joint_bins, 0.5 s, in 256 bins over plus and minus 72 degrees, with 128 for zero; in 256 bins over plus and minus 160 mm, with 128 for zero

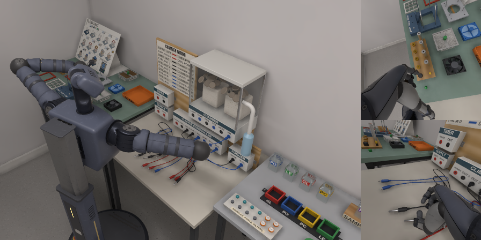R joints 74 66 -114 132 -152 28 -100, 357 -116 854, -19 40 -90, 91 42 0, 10, tips 18 29 107, 18 65 108, 6 43 74, -10 41 66, -21 39 59. L joints -12 115 14 126 -81 76 -42, 414 340 1056, 17 -49 -85, 0 -87 50, 72, tips 15 12 123, 16 -106 124, 6 -44 74, -10 -40 66, -21 -39 60. Torso joints 700. Base. Camera -743 -964 2133, 69 40 -61, 51 -86 1

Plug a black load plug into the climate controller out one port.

124 123 130 125 132 126 118 26 128 128 128 128 128 128 128 128 128 128 128 128 128 128 128 128 128 128 128 128 128 128 190 128 128 128 128 128 128 128 128 128 128 128 128 128 128 128 129 128 128 128
